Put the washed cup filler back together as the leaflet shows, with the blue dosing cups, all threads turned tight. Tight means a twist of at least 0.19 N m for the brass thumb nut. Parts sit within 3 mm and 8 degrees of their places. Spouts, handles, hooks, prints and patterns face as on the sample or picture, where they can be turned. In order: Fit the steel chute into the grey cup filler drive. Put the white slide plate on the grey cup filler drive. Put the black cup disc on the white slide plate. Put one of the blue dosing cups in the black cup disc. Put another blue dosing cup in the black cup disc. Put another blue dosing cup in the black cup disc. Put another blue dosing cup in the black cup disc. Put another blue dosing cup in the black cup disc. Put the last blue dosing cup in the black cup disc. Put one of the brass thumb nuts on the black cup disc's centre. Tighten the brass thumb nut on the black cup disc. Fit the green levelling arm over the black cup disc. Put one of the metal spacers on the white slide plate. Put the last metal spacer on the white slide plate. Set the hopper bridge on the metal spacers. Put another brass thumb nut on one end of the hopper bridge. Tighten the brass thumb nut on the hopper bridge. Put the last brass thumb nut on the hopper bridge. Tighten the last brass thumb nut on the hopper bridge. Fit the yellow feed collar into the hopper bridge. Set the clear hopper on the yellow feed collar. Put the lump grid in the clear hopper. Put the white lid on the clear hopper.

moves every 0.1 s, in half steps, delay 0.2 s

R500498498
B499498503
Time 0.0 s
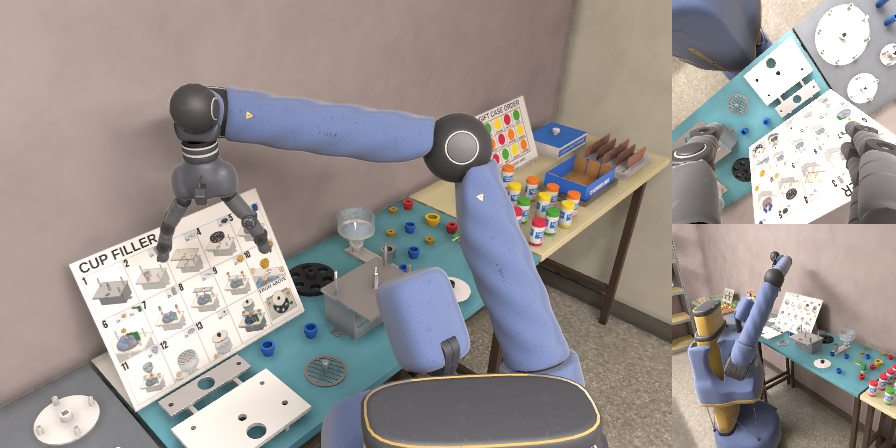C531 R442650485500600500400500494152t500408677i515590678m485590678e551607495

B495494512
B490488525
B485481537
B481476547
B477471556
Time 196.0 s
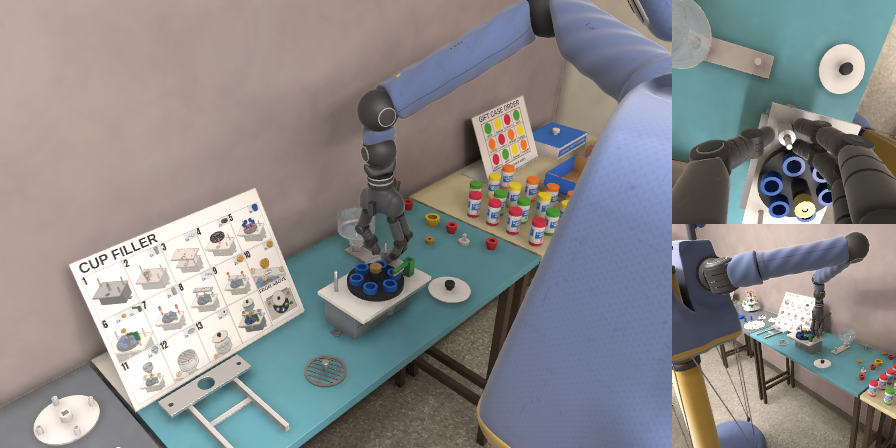C531 R526702562506600499582494443022t500477676i515522678m485522678e614568588

R500438514500514502500i500502500m500502500
R496448541500524502500
R495466567500530504500e528492501
R495482585500534504500e530500503
R497492587500534504500e529514505
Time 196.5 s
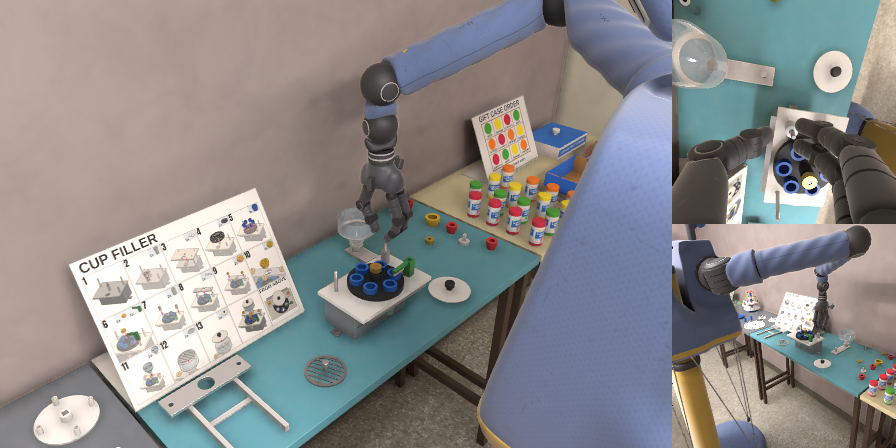C531 R525689571504600498572496430026t500475676i515524678m485524678e621562588

R497498585500534504500e521514504
R497498585503534506500
R495496583503534506500
R495496585502534504500
R497498585502534504500
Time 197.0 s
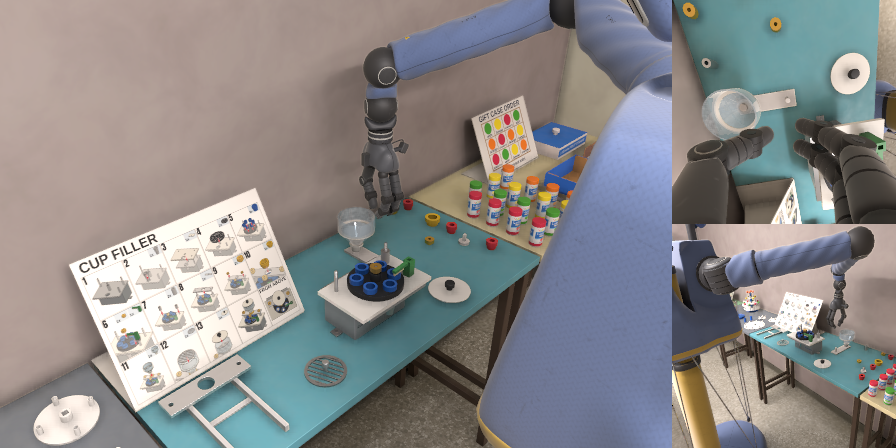C531 R524689595499600497545498411026t500475676i515524678m485524678e627565589

R497500585503534506500
R497502583503534506500
R497506583503534506500e490520503
R495514581502534504500e482522502
R494524579502534504500e478532502
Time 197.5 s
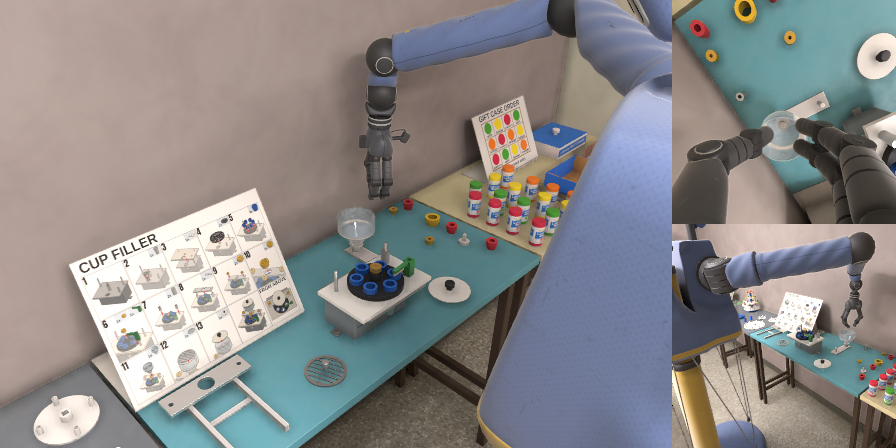C531 R523690620494600498514499401026t500475676i515524678m485524678e627569589

R496538573503534506500e482542504
R497548567505534506500
R498560555505534506500
R498570540502534504500
R499576526502534504500
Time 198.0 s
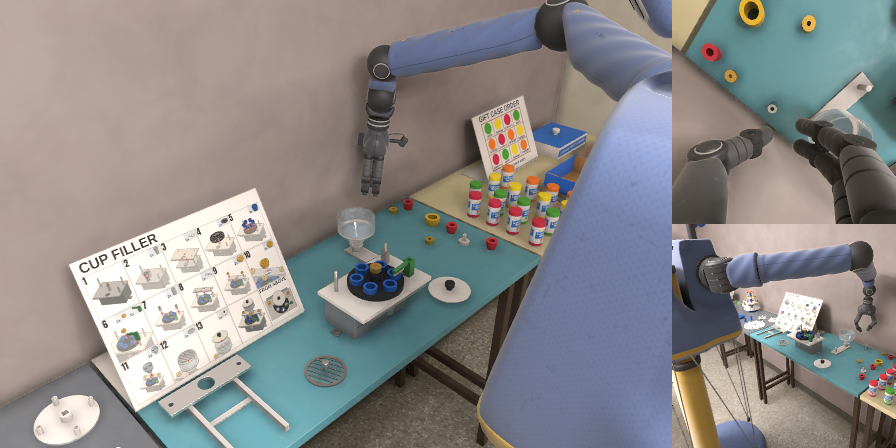C531 R522702640490599502482500402026t500475676i515524678m485524678e622579590

R500574514503530506500
R500558504503524506500
R500538498502516504500
R498518496
R500504496502502500500
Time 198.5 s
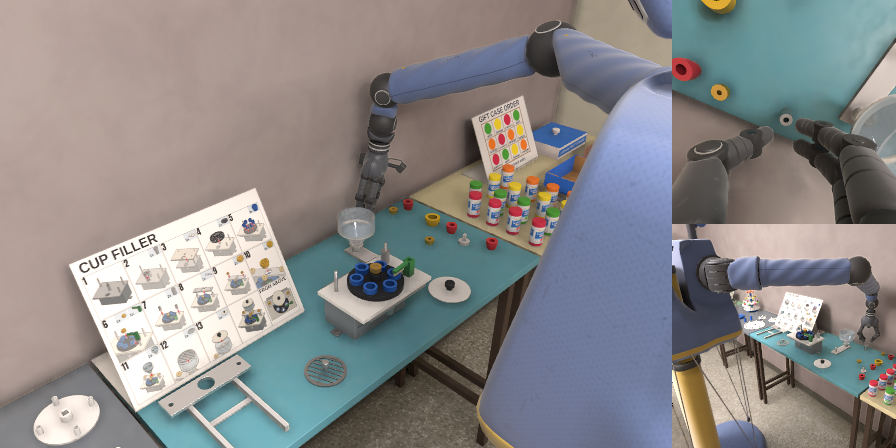C531 R522720645488599505458499409026t500475676i515524678m485524678e621592590

R500496496
hold
hold
hold
R504512496i500499500m500499500e492510497
R508526495t500504499i500496499m500496499e492516497
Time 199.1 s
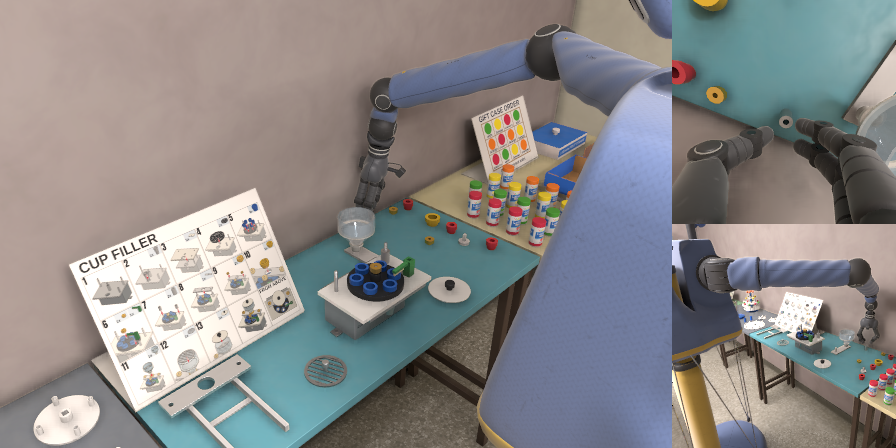C531 R522721645488599506457500410026t500475676i515524678m485524678e621593590

R506530495t500501500i500499500m500499500e490522497
R502526496500500502500t500505499i500496499m500496499e490524499
R500522496t500500501i500499500m500499500
R500516498t500504499i500496499m500496499
Rt500498501i500501501m500502501
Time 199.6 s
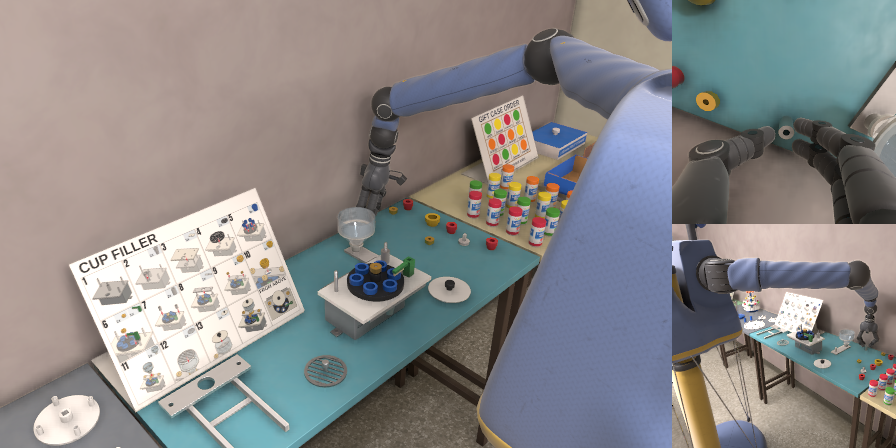C531 R523728645487599505457499410020t500478676i515521677m485521677e620596590

Ri500502501m500502501
Rt500502501i500498501m500498501
Ri500495500m500496500
Rt500505500m500495500
Rt500505500i500495500m500495500
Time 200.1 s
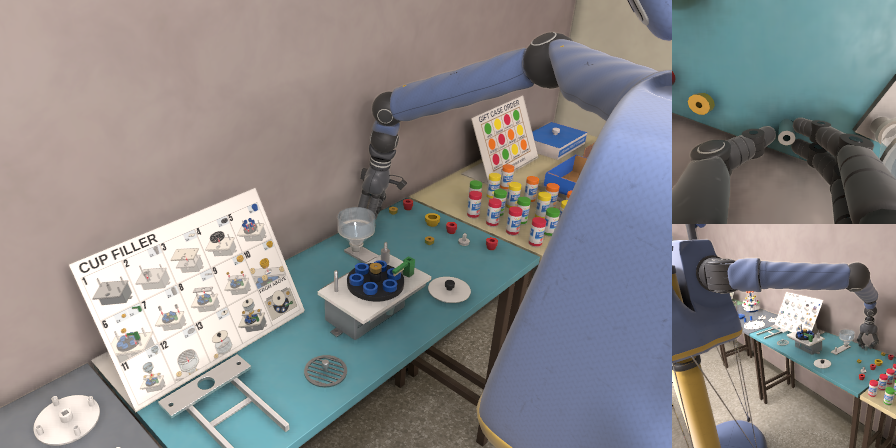C531 R522730645487599506457499410019t500479677i515520678m485520678e620597590

Rt500505500i500495500m500495500
Rt500499500i500499500m500495500
Rt500503499i500498499m500498499
Rt500508497i500495498m500495498
Rt500512495i500492497m500494497
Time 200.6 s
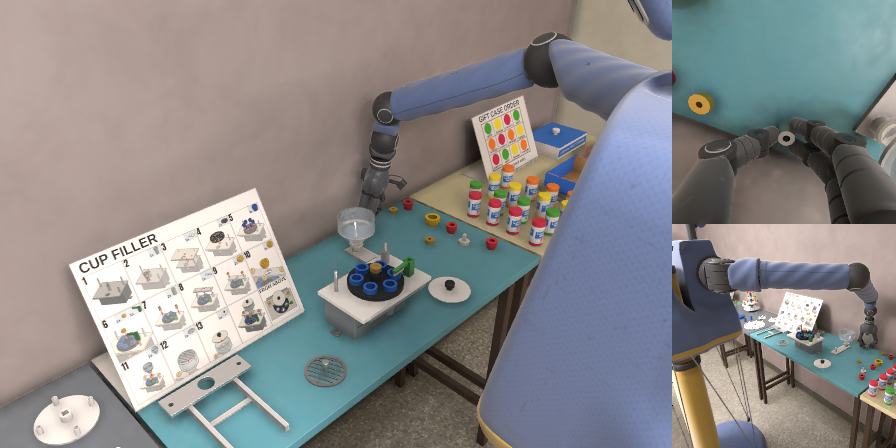C531 R522730645487599506457499410011t500482677i515515679m485515679e620597590

Rt500509496i500494497m500495497
Rt500509497i500493498m500494498
Rt500508497i500493497
Ri500492497m500493498
hold
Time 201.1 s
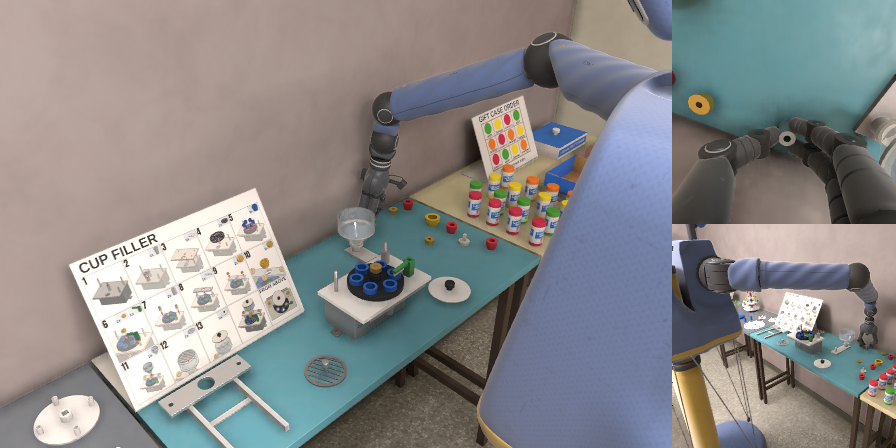C531 R522730645487599506457499410008t500484676i515515678m485515678e620597590

hold
R500478496t500509496m500492497
R500456496
R499428494i500491497
R499412488t500510496
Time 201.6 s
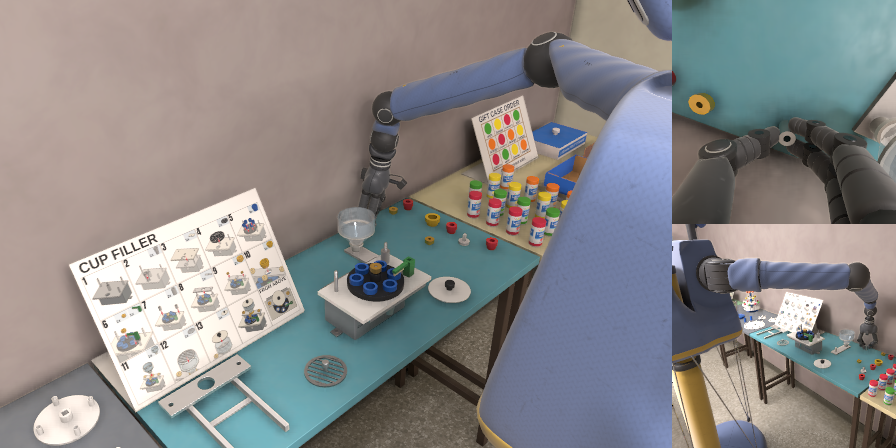C531 R522727645487599506457499410008t500484676i515515678m485515678e621595590

R496402480m500491497e510454501
R495400468498500498500t500511495i500490496m500490496e506448499
R491404455
R488412441
R484428427t500511496
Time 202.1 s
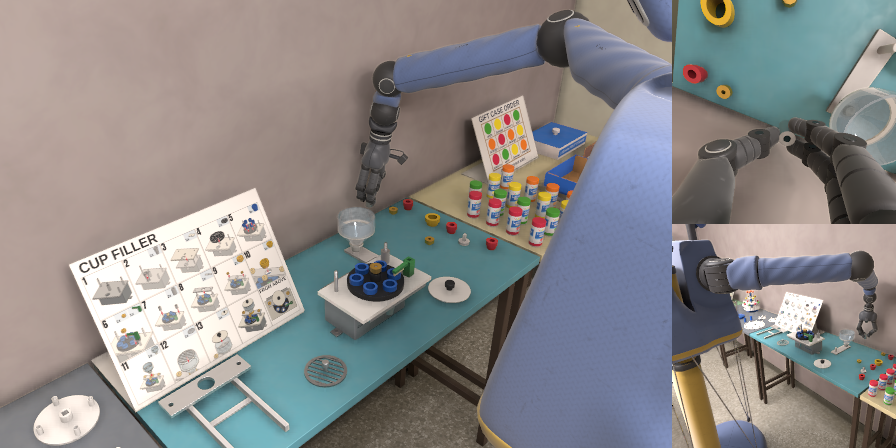C531 R521703640487599506457499410007t500485676i515515678m485514678e628581591

R481440416498500498500
R478458406
R477472402e492488499
R477484398e488492499
R477492394e484500500
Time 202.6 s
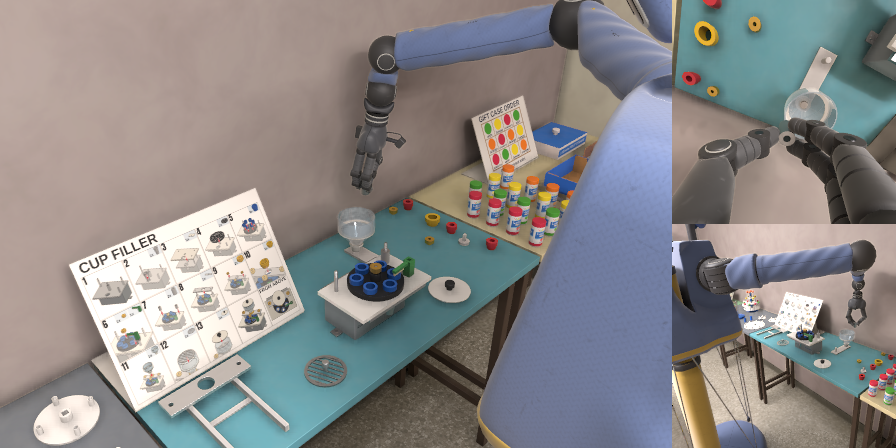C531 R517687618487599505457499410007t500484676i515514678m485514678e630574590

R477498396e482504500
R477498398496500500500e474504499
R477496396
R477496396
R477498396
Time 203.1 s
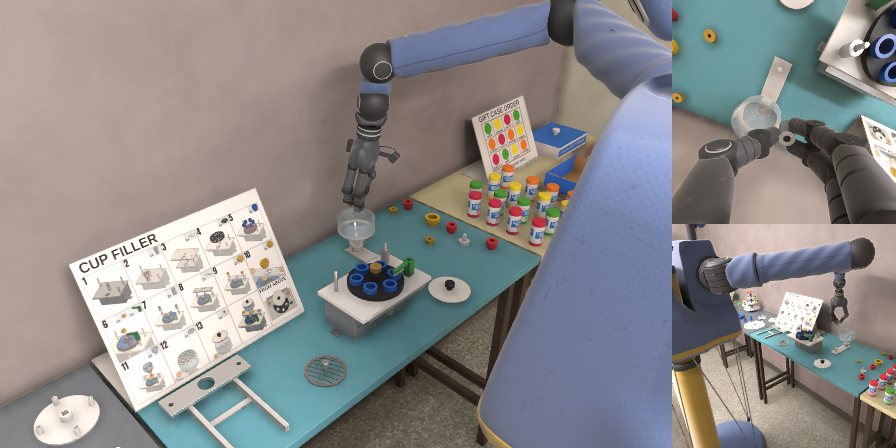C531 R511686590487599504456498410007t500484676i515514678m485514678e625573590

R477498394498500498500
R477498398e453500495
R477498396e451496493
R479498396
R477496398
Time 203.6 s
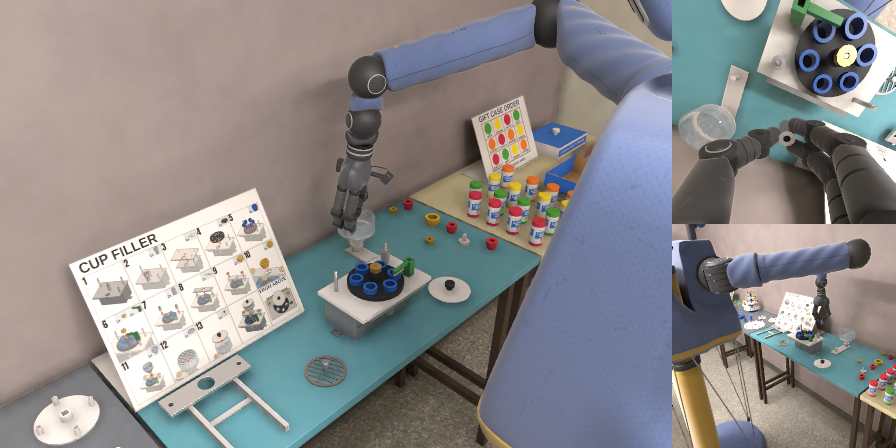C531 R504686562488599504456498410007t500484676i515514678m485514678e613573589

R477496402498498500500e447496490
R480498412e444470484
R487498431498500498500e456468487
R491496455e477490494
R496496478498500500500e494502499
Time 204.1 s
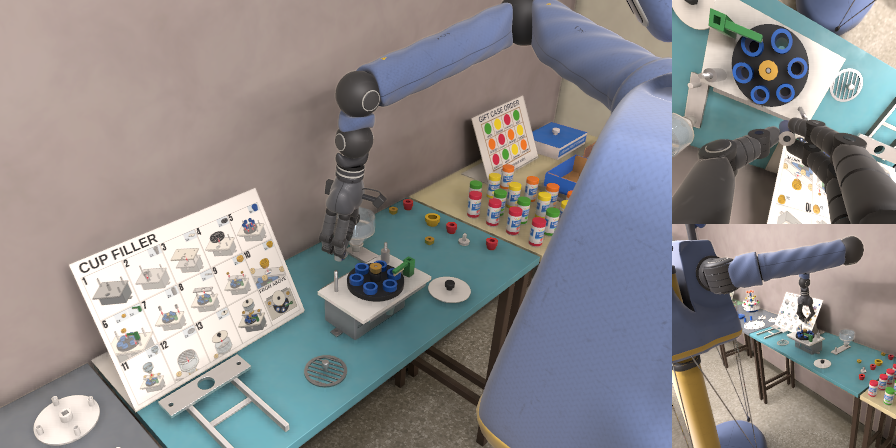C531 R499686537488599503457498410007t500484676i515514678m485514678e597569585

R499498494
hold
hold
hold
hold
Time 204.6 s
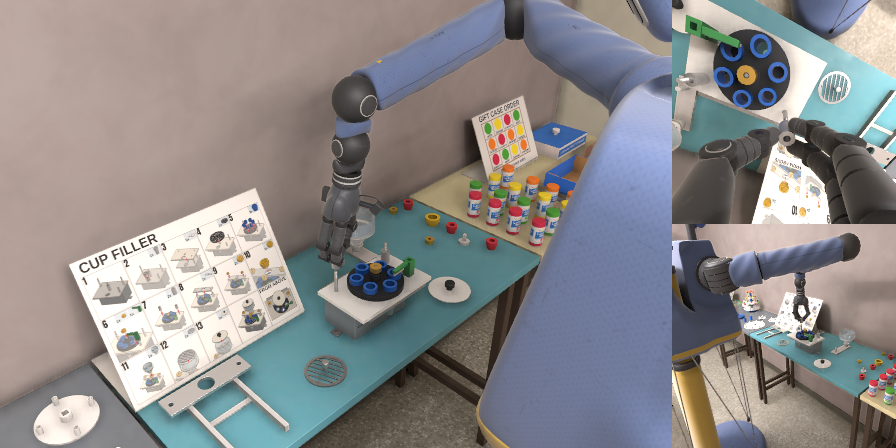C531 R498686533488599502457497410007t500484676i515514678m485514678e595568584

R500498496
R500498496
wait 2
R500500498
R498504498
R498506498
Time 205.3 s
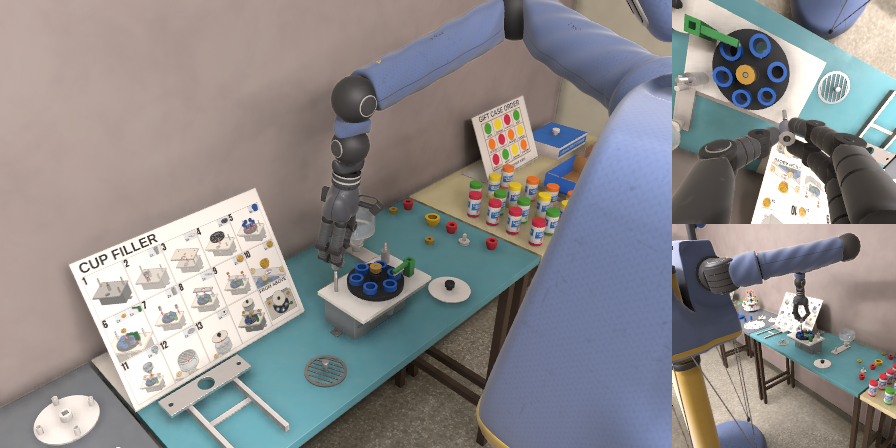C531 R498687533488599502457497410007t500484676i515514678m485514678e595569584

R500508498
R500508498
R500508496
R502506496
R502508496
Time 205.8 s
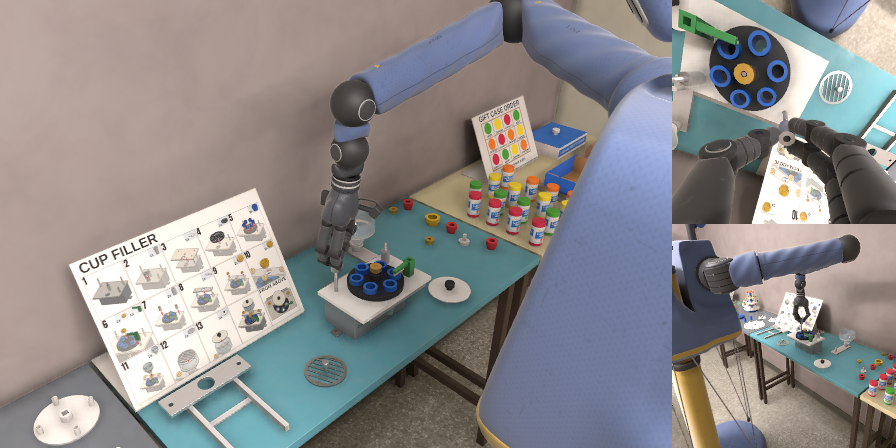C531 R497689533488599502457497410007t500484676i515514678m485514678e595571584

R500508498
R500508498
R500508496
R500508496
R500508498
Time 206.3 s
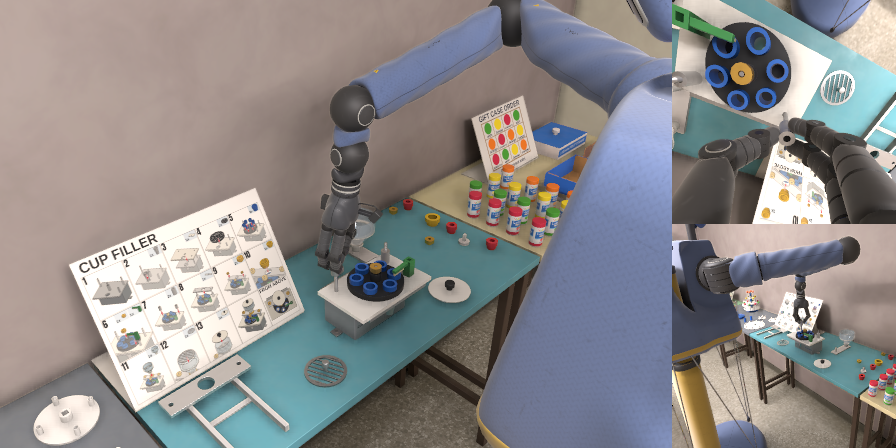C531 R497692533488599502457497410007t500484676i515514678m485514678e594573584

R500508498
R500508496
R500508496
R500508498
R500508498
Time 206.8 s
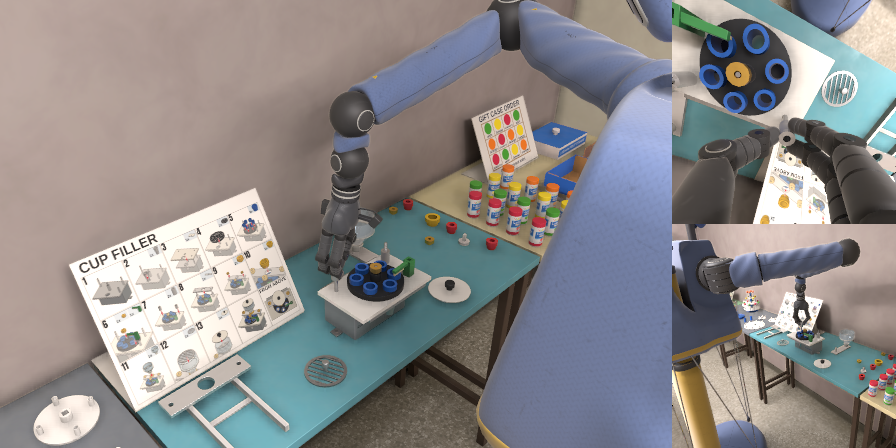C531 R497695533488599502457497410007t500484676i515514678m485514678e594575585

R500508498
R500508498
R500508498
R500508498
R500508498
